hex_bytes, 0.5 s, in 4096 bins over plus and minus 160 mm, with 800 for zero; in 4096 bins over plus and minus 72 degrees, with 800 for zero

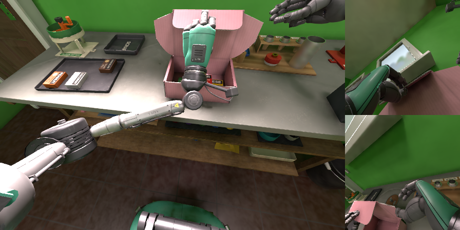R 294 154 455, -90 42 15, 17 1 99, 26, tips 15 26 125, 23 67 125, 6 68 125, -10 40 66, -22 39 60. L 90 158 432, 17 -6 98, 0 100 6, 0, tips 14 -40 124, 23 -54 126, 5 -55 127, -11 -43 56, -22 -41 51. Base. Head 10 41. Camera 362, -3 80 60, 100 4 0

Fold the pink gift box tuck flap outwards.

800800800800800800BA28008008008008008008008008008008008008008008007FF70779D78D804805FB97D690E86C81576F83380674984F800800800800800800800800800800800
